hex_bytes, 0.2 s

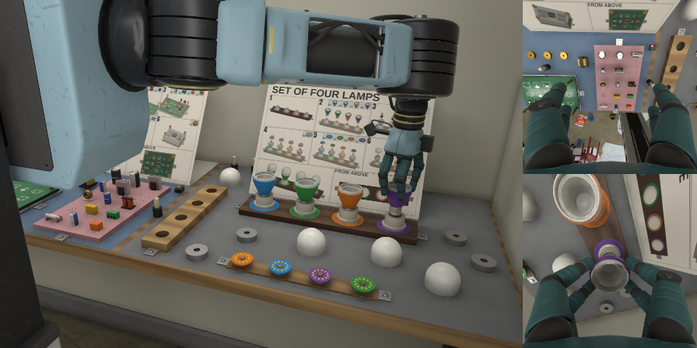R 294 362 822, 0 100 0, 63 0 77, 38, tips 19 -27 130, 19 27 131, -19 27 131, -19 -27 131. L -373 221 1000, 0 100 0, 94 0 -33, 112, tips 19 66 131, 19 -66 131, -19 -66 131, -19 66 131. Base. Camera 469, 0 38 93, 100 -1 0

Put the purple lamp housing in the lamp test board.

7FD7FF8408097FBB75CAC800800800800800800800800800800800800800800800800800800000800800800800800800800800800800800800800800800
